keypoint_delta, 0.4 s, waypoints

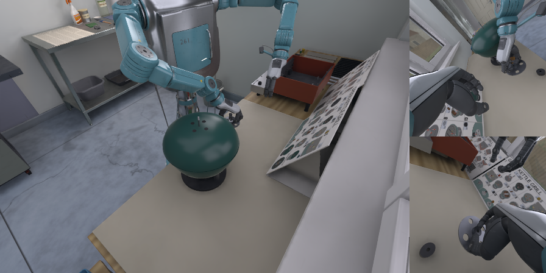R 90 613 736, 1 100 0, 99 -1 -13, 8, tips 17 30 107, 18 61 108, 6 45 63. L 257 490 790, -4 99 -9, 33 10 94, 30, tips 15 -24 125, 24 -69 126, 6 -69 125. Base. Camera 1492, -4 68 73, 100 5 0

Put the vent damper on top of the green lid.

R466362449507500499491500503t501506497i501492496m500500500 L500500500498500496501501504t500500500i500500500m500499500 B500500500
